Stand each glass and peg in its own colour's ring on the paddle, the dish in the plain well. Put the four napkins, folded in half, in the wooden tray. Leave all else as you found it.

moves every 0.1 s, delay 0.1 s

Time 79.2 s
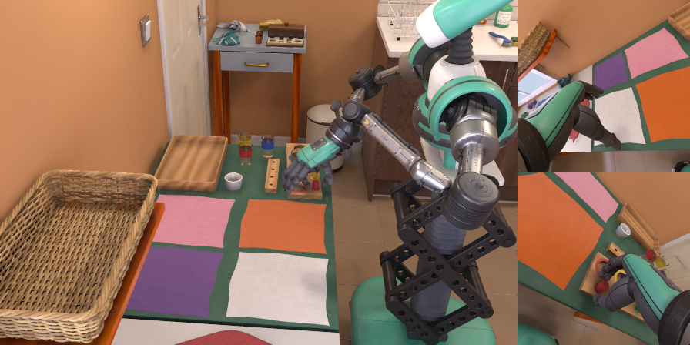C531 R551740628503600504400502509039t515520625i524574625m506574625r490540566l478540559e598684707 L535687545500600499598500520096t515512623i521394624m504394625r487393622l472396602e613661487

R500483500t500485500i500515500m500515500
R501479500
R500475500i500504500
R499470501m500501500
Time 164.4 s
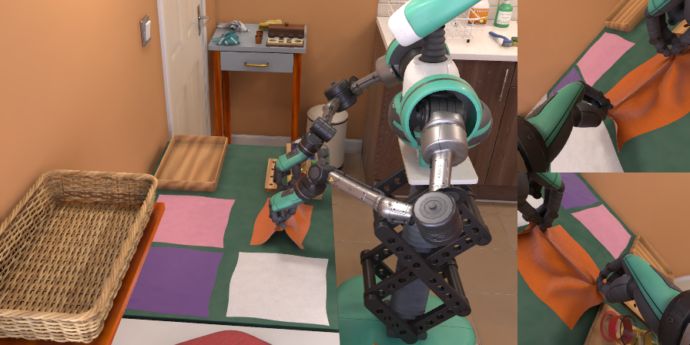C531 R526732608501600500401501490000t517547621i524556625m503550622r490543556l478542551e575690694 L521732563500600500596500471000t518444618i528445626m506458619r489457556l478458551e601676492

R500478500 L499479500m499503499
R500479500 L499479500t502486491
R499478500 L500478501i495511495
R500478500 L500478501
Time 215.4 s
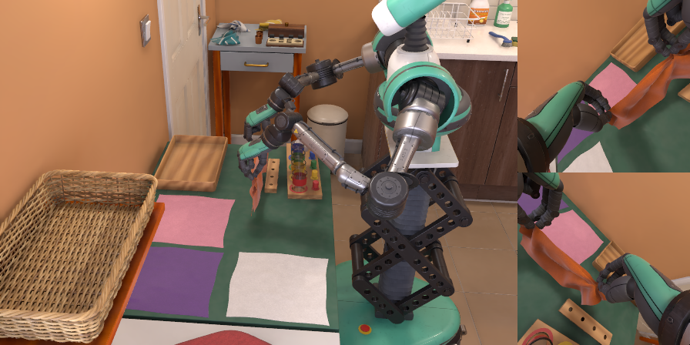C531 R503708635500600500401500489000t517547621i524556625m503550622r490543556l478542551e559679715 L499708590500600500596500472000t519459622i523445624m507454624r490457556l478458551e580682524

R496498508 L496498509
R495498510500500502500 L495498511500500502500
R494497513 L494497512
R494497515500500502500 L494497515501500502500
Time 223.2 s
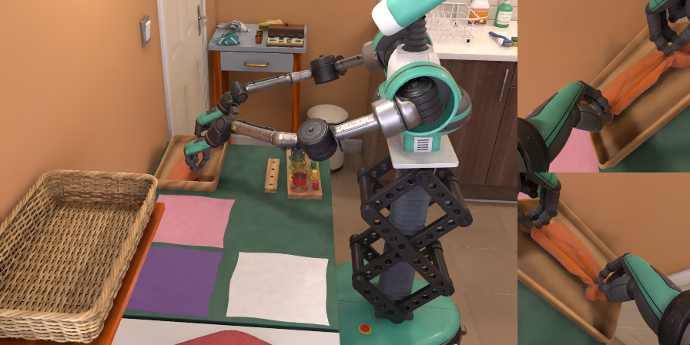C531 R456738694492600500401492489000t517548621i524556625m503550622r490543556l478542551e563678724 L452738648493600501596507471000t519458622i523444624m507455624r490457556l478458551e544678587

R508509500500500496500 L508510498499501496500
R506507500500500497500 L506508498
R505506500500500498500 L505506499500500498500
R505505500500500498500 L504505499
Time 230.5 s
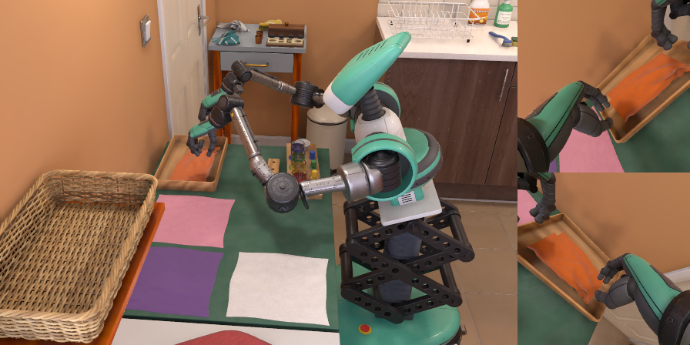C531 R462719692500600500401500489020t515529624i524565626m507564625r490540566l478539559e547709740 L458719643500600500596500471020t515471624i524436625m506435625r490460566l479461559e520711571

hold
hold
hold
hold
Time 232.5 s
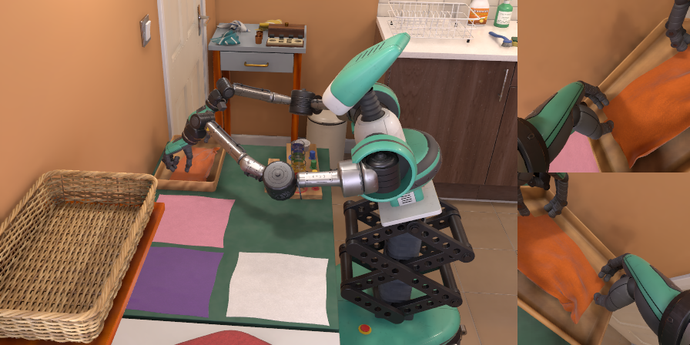C531 R449739700501600500401501489032t515524624i524570626m507570625r490540566l478539559e545716737 L437739650504600499596496471032t515477624i524430625m506430625r490460566l479461559e519712588

hold
hold
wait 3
R501502499500501500500 L500503500
R501505499 L499506500
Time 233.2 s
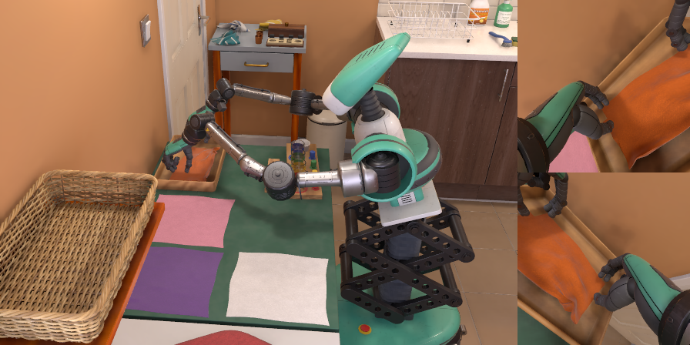C531 R448739700501600500401501489032t515524624i524570626m507570625r490540566l478539559e545716737 L437739650504600499596496471032t515477624i524430625m506430625r490460566l479461559e519712588

R500508499 L498508501
R499509499500500501500 L498508501
R500508498 L499508501
R501506499 L499506500
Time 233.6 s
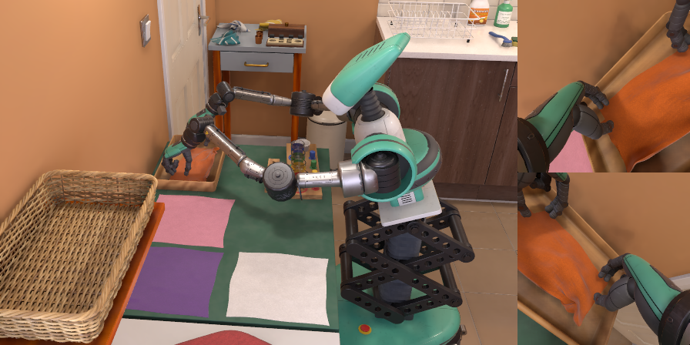C531 R448743699501600500401501490032t515524624i524570626m507570625r490540566l478539559e546718737 L436743650504600499596496471032t515477624i524430625m506430625r490460566l479461559e519713588

R500503499 L499503500
hold
R500500500
hold
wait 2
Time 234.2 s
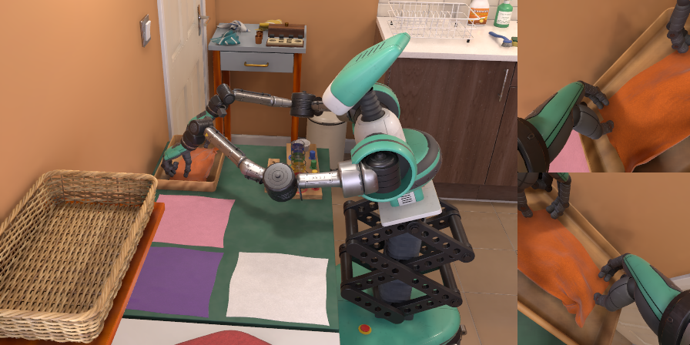C531 R448744699500600500401500490032t515524624i524570626m507570625r490540566l478539559e546718737 L436744651504600499596496471032t515477624i524430625m506430625r490460566l479461559e519714589

R501500500 L501501500
R501502500 L501502500
R500503500 L500503500
R500503500 L500503499
R500503499 L500503500
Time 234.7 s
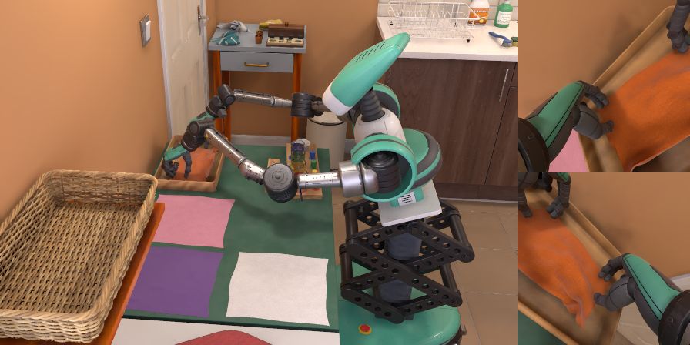C531 R448745699500600500401500490032t515524624i524570626m507570625r490540566l478539559e546719737 L436745651504600499596496471032t515477624i524430625m506430625r490460566l479461559e519714589

R501503500 L501503500
R500504500
R500504500 L500503499
R500504500 L500504499
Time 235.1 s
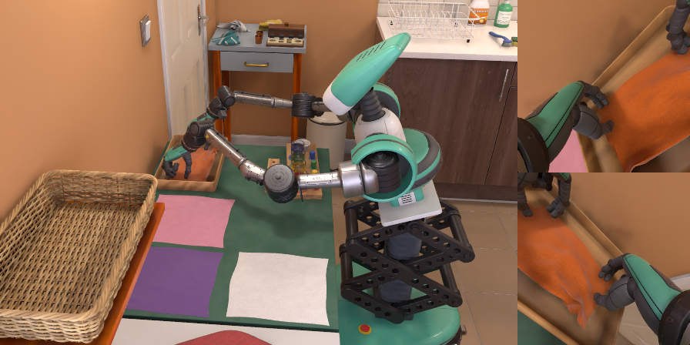C531 R448746699500600500401500490032t515524624i524570625m507570625r490540566l478539559e547719737 L436745651503600499596497471032t515477624i524430625m506430625r490460566l479461559e519715588

R500505500
hold
Lm500500501
hold
Li500500501
hold
Rt500504500i500495500m500495500 Lt500496500i500505500m500505500
L500504500500499500500i500506500
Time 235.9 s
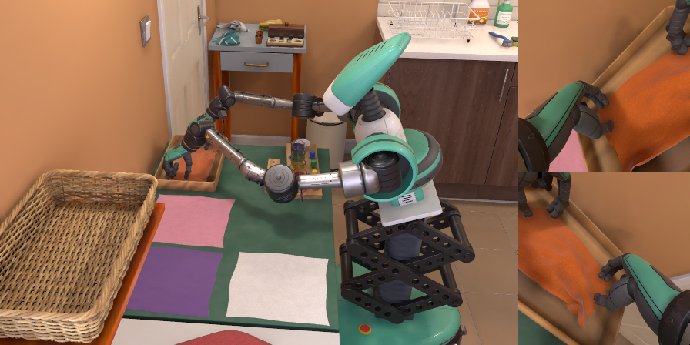C531 R448746699500600500401500490032t515524624i524570625m507570625r490540566l478539559e547720737 L436745651503600499596497471032t515477624i524430626m506430626r490460566l479461559e519715588

Rt500505500i500495500m500495500 Li500507500m500506500
Rt500504500i500495500m500495500 L500504499500500500500t500497500i500506500m500505500
Rt500504500i500495500m500495500 Lt500497501i500506500m500505500
Rt500504500i500495500m500495500 Li500507500m500505500
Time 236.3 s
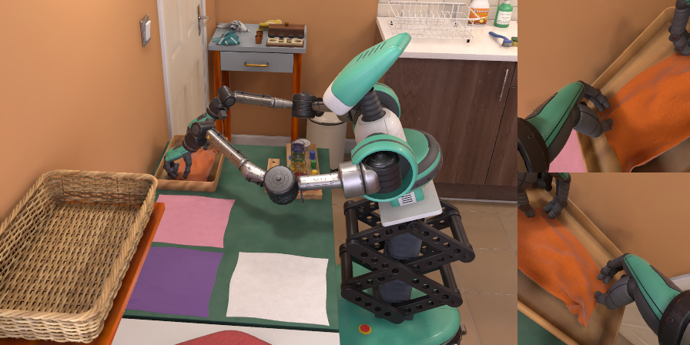C531 R448746699500600500401500490021t515528624i524564626m507563625r490540566l478539559e547720737 L436745651501600500596499471020t515472624i524437626m506437625r490460566l479461559e519715588

Rt500504500i500494500m500495500 Lt500496500i500506500m500505500
Rt500504500i500494500m500495500 L499505500t500494500i500507500m500505500
Rt500505500i500494500m500495500 Lt500493500i500507500m500505500
Rt500505500i500494500m500495500 Lt500494500i500507500m500505500
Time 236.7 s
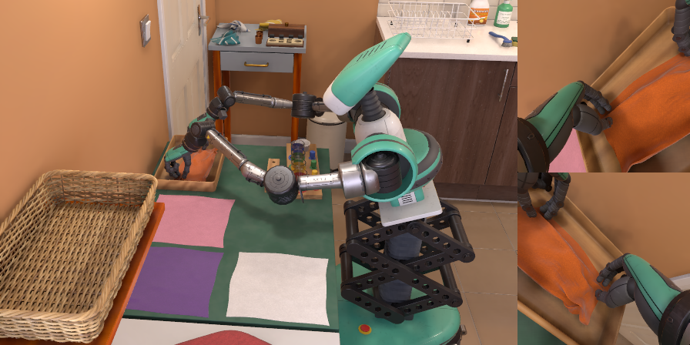C531 R448746699500600500401500490011t515532624i524558626m507557625r490540566l478539559e547720737 L436745651502600500596498471009t515469625i524445626m506443625r490460566l479461559e519715587

Rt500505500i500494500m500495500 Lt500493499i499507498m500505500
Rt500505500i500493499m500495500 Lt500492499m500506500
Rt500505500i500493499m500494500 L499504499t500497499i500503499m500506500
Rt500505500m500494500 Lt501495499m500502500
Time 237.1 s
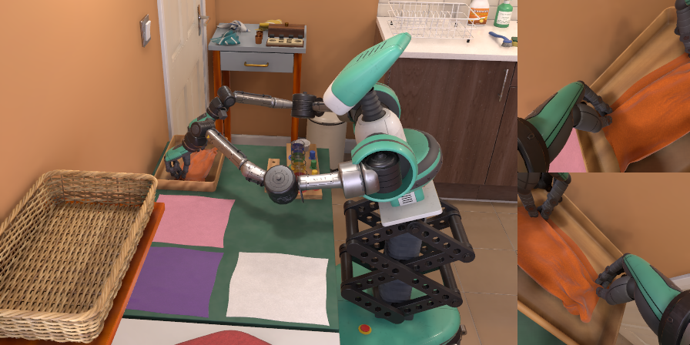C531 R448746699500600500401500490000t515536625i524551626m507552626r490540566l478539559e547720737 L436745651502600499596498471001t514467626i524452625m506448626r490460566l479461559e519715588

Rt500504499i499497499m499498499 L499505500t501490497i499504499m500503498
Rt501509498i498496499m499495498 Lt501485496i498505498m499504497r500500497l500500498
Rt501514496i498494498m499493497r500501498l501500498 Lt501484496i498506498m499505497l501500497
Rt502515495i498493497m499492496r500500497 Lr500500497
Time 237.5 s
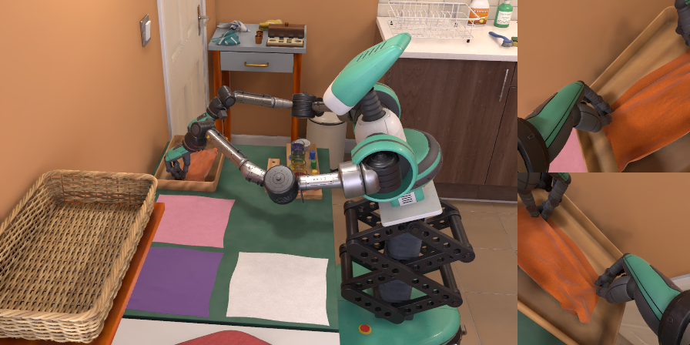C531 R448746699500600500401500490000t515536625i524549625m506551626r490540566l479539559e547720737 L436745651502600499596498471000t515464625i524452625m506451625r490460564l479461558e519715588

Rm499492496r500500497l501500497 Lr500500497l501499497
Rr500500497 L499505499
Rr500500497l501500497 Lr500500497l500500498
Ri497494498r500500497 Lr500499497l500500498
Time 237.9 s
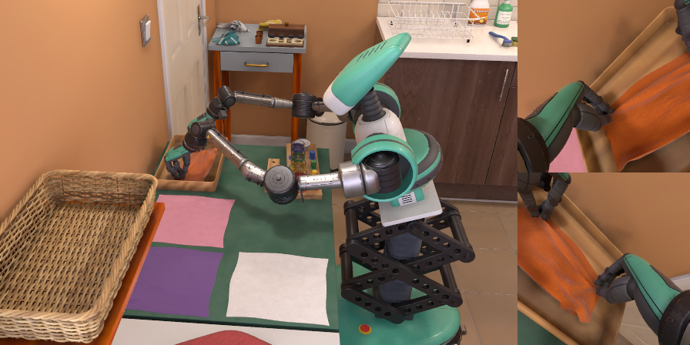C531 R448746699500600500401500490000t515536625i525548625m506550626r490540562l479539556e547720737 L436745651502600499596498471000t515464625i525452625m506451625r490460561l479460555e519715588

Rr500500497l500500498 Ll500500498
Rr500501497l500500498 Lr500499497l500499498
Rl500501498 Lr500499498l500499498
Rt502517495i497493497m499491496 Lt501485495i497507497m500505497
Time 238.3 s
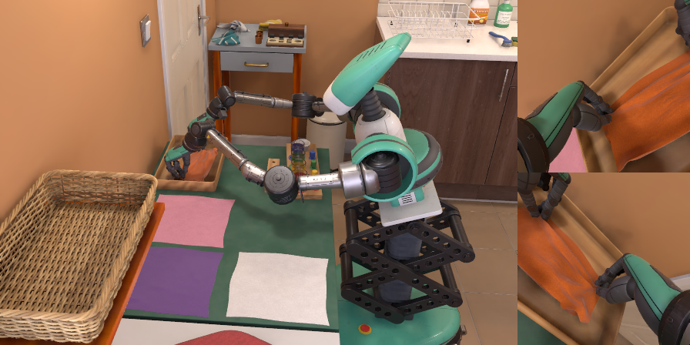C531 R448746699500600500401500490000t515536625i524548625m507550626r490540558l479539553e547720737 L436745651502600499596498471000t515464625i525452625m506451625r490459558l479460552e519715588

R500505501t502521493i497491496m499489495r500501499l500501499 L499504500t502480493i496509496m500507496r500499499l500499499
R500504501t502522492i497490496l500501499 Lm499508496r500499499
Rr499501499 L498503500t502479492
R500504500t502522492r499501499l500501499 Lr499499499
hold
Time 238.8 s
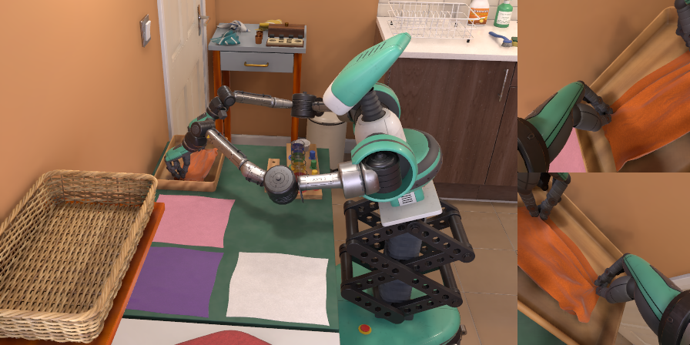C531 R448746699500600500401500490000t515537625i525548625m508549626r490541557l479541552e547720737 L436745651502600499596498471000t514464625i524453624m506451625r490458556l478459551e519715588

R500503500r500501499 L499502499
Rr500501499
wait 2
R500501500 L500500499
R500499500 L500498499
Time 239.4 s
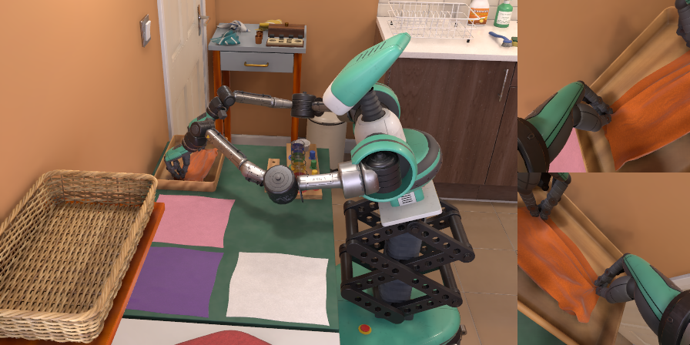C531 R448746699500600500401500490000t515536625i525547625m508549626r490543556l478541551e547719737 L436745651502600499596498471000t514464625i524453624m505452625r489457556l478458551e519715588

R499495500 L500495499
R499491500 L501491499
R500488499 L502488500
R500488499 L503488500500500501500
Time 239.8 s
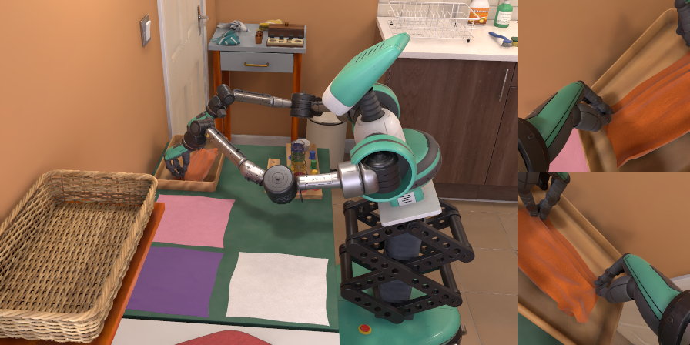C531 R448744699500600500401500490000t515536625i525547625m508549626r490543556l478541551e546719737 L436743650502600499596498471000t514464625i524453624m505452625r489457556l478458551e519715587

R499488500 L503489500
R498488500 L502489499
R499488499 L502489500
R499488499 L502488501501500501500
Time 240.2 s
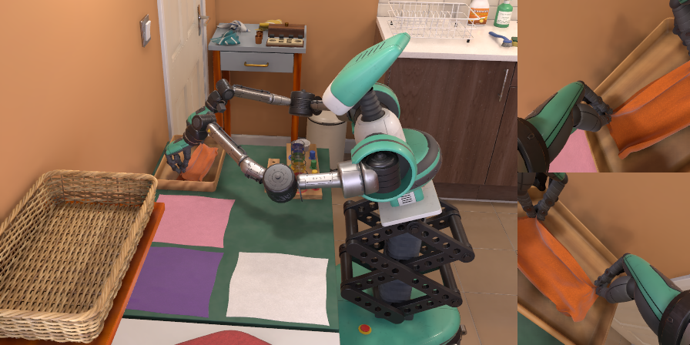C531 R448739699500600500401500490000t515536625i525547625m508549626r490543556l478541551e545717736 L437739650501600499596499472000t514463625i524453624m505452625r489457556l478458551e519713587

R499489500 L502489500
R499490500 L502490500
R500492499 L502493500
R500494499 L501495500
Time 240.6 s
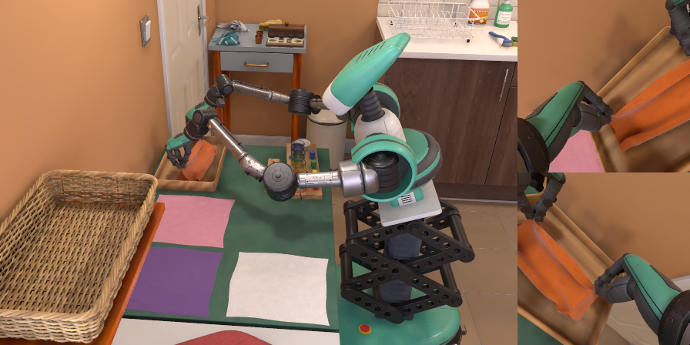C531 R447734699500600500401500490000t515536625i525547625m508549626r490543556l478541551e544714735 L438734650500600500596500472000t514463625i524453624m505452625r489457556l478458551e519712586

L500497500
R500499500
hold
L501500500
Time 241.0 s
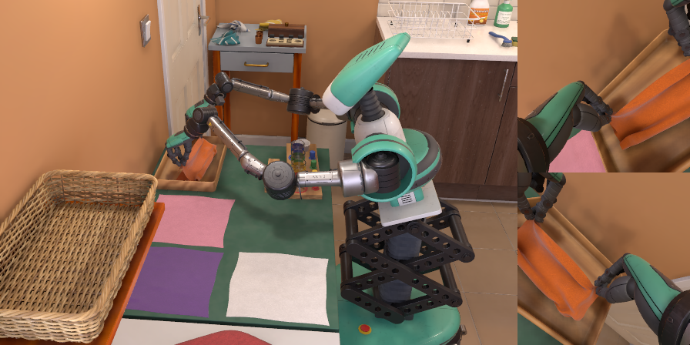C531 R447733699500600500401500490000t515536625i525547625m508549626r490543556l478541551e543714735 L438733651500600500596500472000t514463625i524454624m505452625r489457556l478458551e519711587

hold
hold
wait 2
R500497500 L500497499500500501500
R500494500500500501500 L500494499
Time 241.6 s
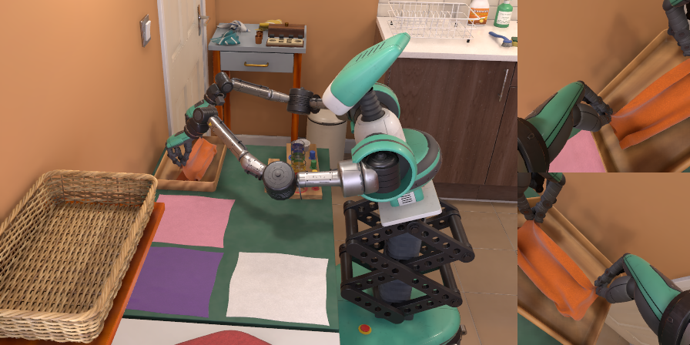C531 R447733699500600500401500490000t515536625i525547625m508549626r490543556l478541551e543714735 L438733651500600500596500471000t514463625i524454624m505452625r489457556l478458551e519711587

R499490499500500502500 L501490499500500501500
R498487500500500502500 L502487500500500502500
R498483499500500502500 L502482499500500503500
R498480499500500503500 L502480498500500503500
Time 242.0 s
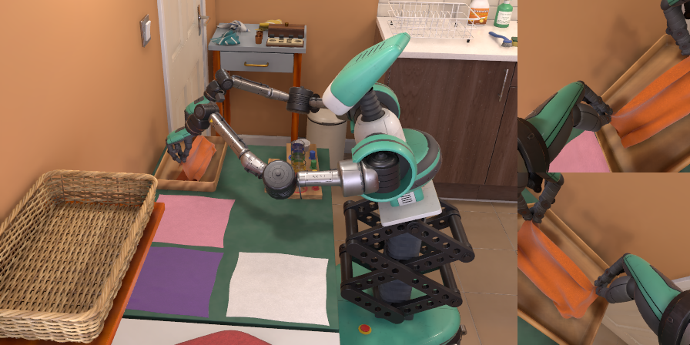C531 R446728699498600500401498490000t515536625i525547625m508549626r490543556l478541551e543713734 L438728650498600500596502471000t514463625i524454624m505452625r489457556l478458551e518710586

R497477499500500504500 L501478498500500503500
R497476500500500504500 L501476498501500503500
R496476500501500504500 L501475499501500504500
R496476499501500503500 L500476498500500504500
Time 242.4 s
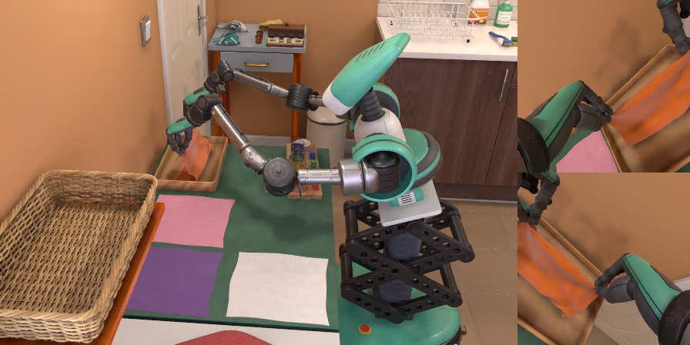C531 R444719698493600500401493490000t515536625i525547625m508549626r490543556l478541551e542709733 L438719650493600501596507471000t514463625i524454624m505452624r489457556l478458551e518707585

R496476498500500504500 L498476498500500504500
R496476499500500504500e498487498 L498475498500500504500e499486500
R495476500501500504500 L497476499500500503500e500484501
R495475500501500504500 L496476499501500503500
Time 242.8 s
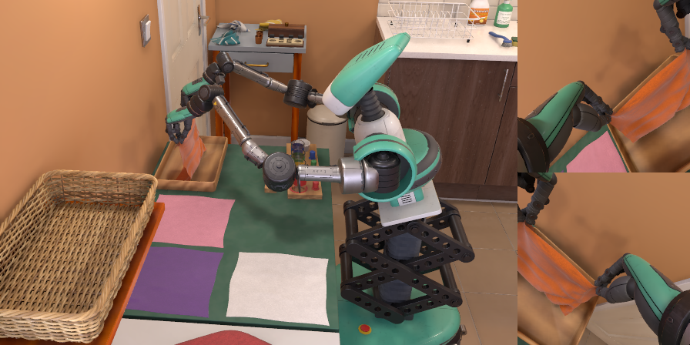C531 R442709698488599501401488490000t515536625i525547625m508549626r490543556l478541551e540705732 L437709649487599501595512471000t514463625i524454624m505452624r489457556l478458551e518703585

R495477499500500504500 L496477499501501504500
R494476499500500504500 L495477498500500504500
R494476499500500504500 L495476499500500504500
R495476499500500504500 L495476499500500504500
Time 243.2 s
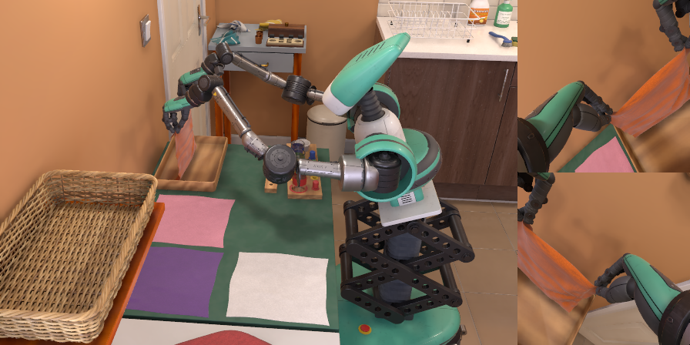C531 R439699698482598501402483489000t515536625i525547625m508549626r490543556l478541551e539700729 L435699648483598501594517471000t514463625i524454624m505452624r489457556l478458551e518697586

R495478499501500504500 L495477499500500504500
R495479499501500503500 L495479499500500503500
R496482499500500503500 L496483499501500503500
R497486500500500503500 L497486500
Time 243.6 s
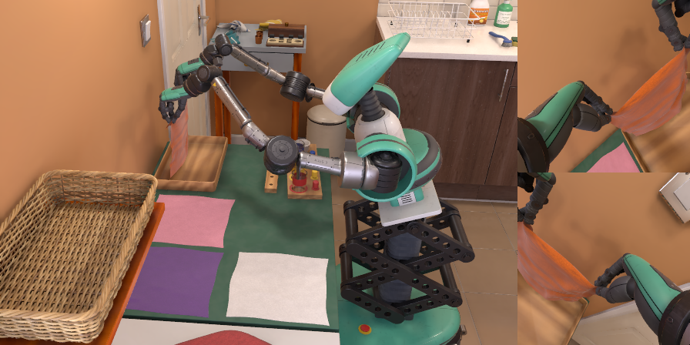C531 R437690697478598502403478489000t515536625i525547625m508549626r490543556l478541551e537695726 L432690648478598502593521471000t514463625i524454624m505452624r489457556l478458551e519691589

R498489500 L497490499500500502500
R498492500 L498492500
R499495500 L499495500500500501500
hold
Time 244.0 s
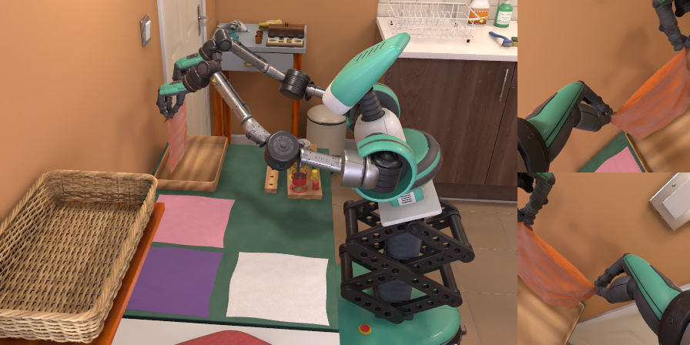C531 R436686697476597502404476489000t515536625i525547625m508549626r490543556l478541551e537692724 L431686648476597502593524471000t514463625i524454624m505452624r489457556l478458551e519688590

hold
hold
hold
hold
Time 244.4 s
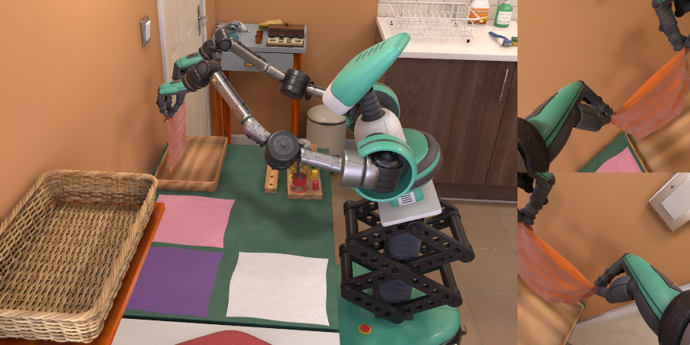C531 R436686697476597502404476489000t515536625i525547625m508549626r490543556l478541551e536692724 L431686648475597502593524471000t514463625i524454624m505452624r489457556l478458551e519688591

hold
hold
hold
hold
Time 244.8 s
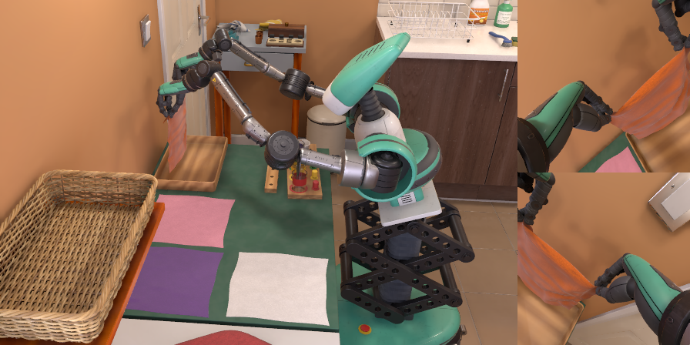C531 R436686697476597502404476489000t515536625i525547625m508549626r490543556l478541551e536692724 L431686648475597502593524471000t514463625i524454624m505452624r489457556l478458551e519688591

hold
hold
hold
hold
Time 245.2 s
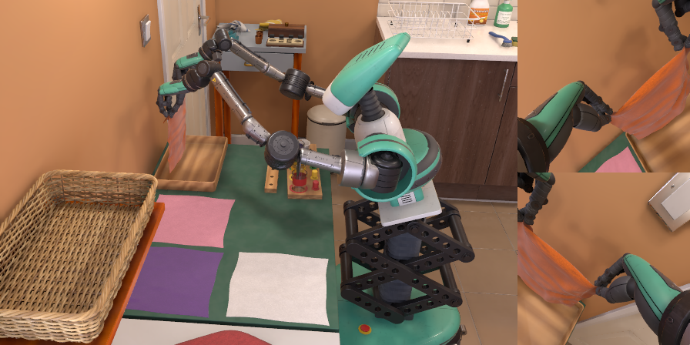C531 R436686697476597502404476489000t515536625i525547625m508549626r490543556l478541551e536692724 L431686648475597502593524471000t514463625i524454624m505452624r489457556l478458551e519688591

hold
hold
hold
hold
hold
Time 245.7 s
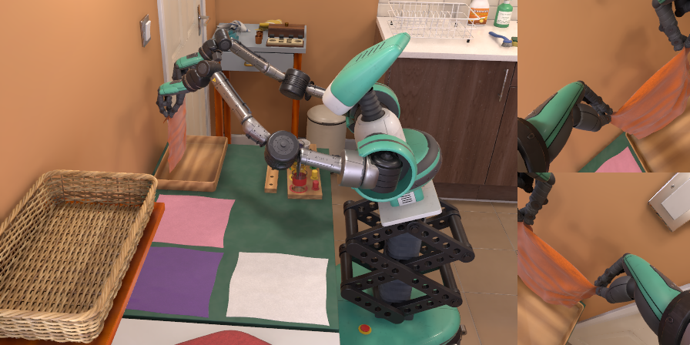C531 R436686697476597502404476489000t515536625i525547625m508549626r490543556l478541551e536692724 L431686648476597502593524471000t514463625i524454624m505452624r489457556l478458551e519688591

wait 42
R499501500 L499501500
R498503500 L498502500
R496504501 L496504500
R495505501 L495505501
R493506501 L493506501
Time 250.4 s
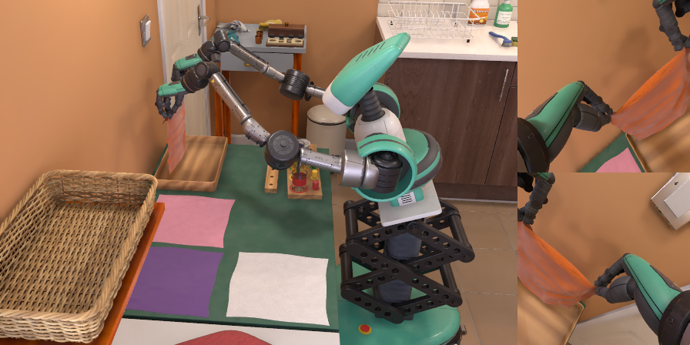C531 R434687698476597502404476489000t515536625i525547625m508549626r490543556l478541551e536692724 L430687648476597502593524471000t514463625i524454624m505452624r489457556l478458551e519688591

R492508501 L493507501
R492509501 L492509501
R492511502 L492512502
R496514502 L496514501
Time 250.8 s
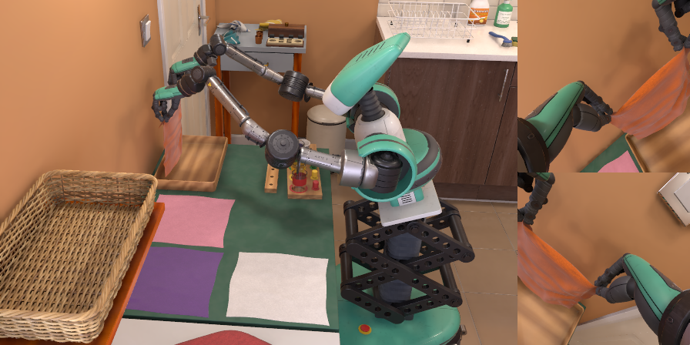C531 R431691698476597502404476489000t515536625i525547625m508549626r490543556l478541551e535693722 L426691649476597502593524471000t514463625i524454624m505452624r489457556l478458551e520689593

R500517501 L501516500
R506516500500500501500 L506516499
R511514499 L511515499
R514513499e508512517 L514514499
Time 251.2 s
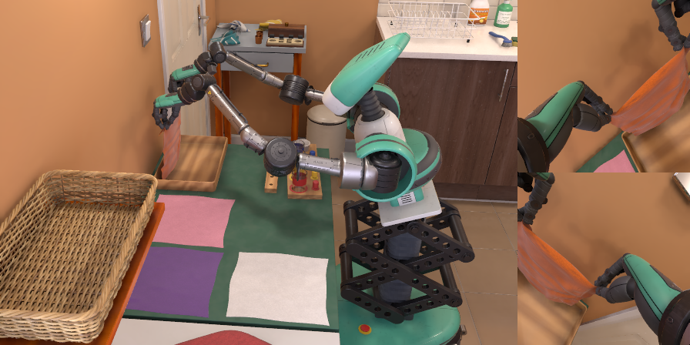C531 R432698698475597502404475489000t515536625i525547625m508549626r490543556l478541551e536697724 L427698649475597502593524471000t514463625i524454624m505452624r489457556l478458551e519694591

R515513498 L515513498
R515513498 L515512498e499513483
R516513498 L515512498
R516513499 L515513498
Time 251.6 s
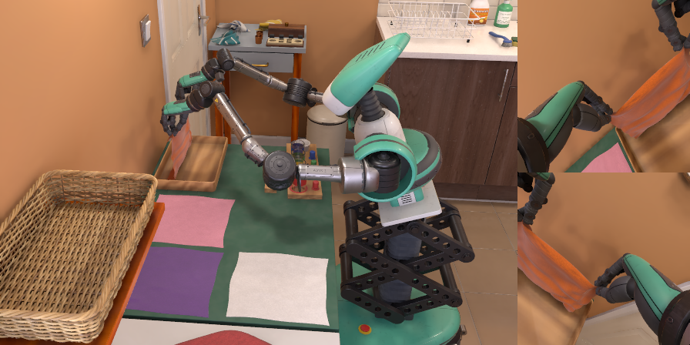C531 R438704698475597502404475489000t515536625i525547625m508549626r490543556l478541551e540703731 L433703648475597502593524471000t514463625i524454624m505452624r489457556l478458551e518701584

R516513499 L516512499
R515512499 L516512499500500500500
R515512499 L516512498
R515512499 L515513497
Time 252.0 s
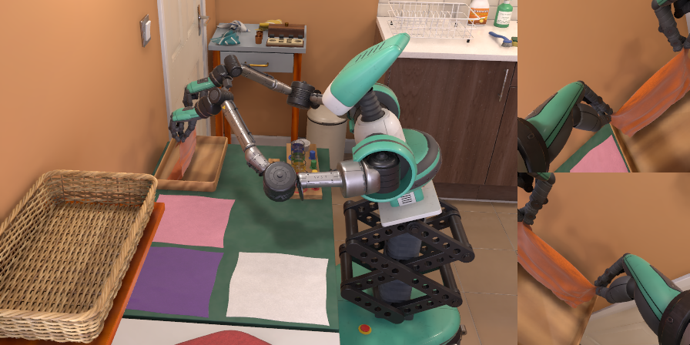C531 R444709697475597502404475489000t515536625i525547625m508549626r490543556l478541551e544708737 L440709648475597502592525471000t514463625i524454624m505452624r489457556l478458551e518707578

R516512498 L515513499
R516512498 L515512499
R516513499 L516512499
R515513499 L516513498
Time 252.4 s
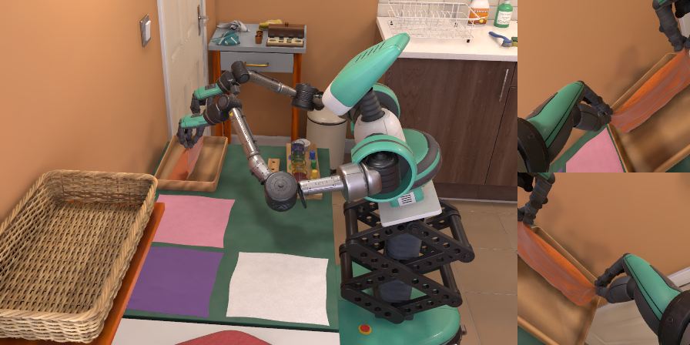C531 R451714697475597502404475489000t515536625i525547625m508549626r490543556l478541551e548712741 L446714647475597502592525471000t514463625i524454624m505452624r489457556l478458551e519712574

R515513499 L515512498
R515513498e512503510 L515513498
R515512498 L515512498
R515512499 L515512498
